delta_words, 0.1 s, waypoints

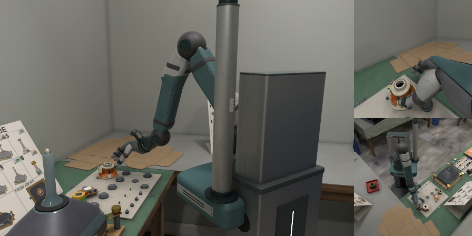R -253 413 1098, -72 66 -19, -27 -2 96, 71, tips 15 4 124, 24 90 125, 7 90 125. Base. Camera 473, 0 21 98, 100 0 0

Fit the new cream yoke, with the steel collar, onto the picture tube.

R left 20 down 15 near 5 ccw 1 tipleft 1 close 3t500501500i500498500m499500500 B501500500
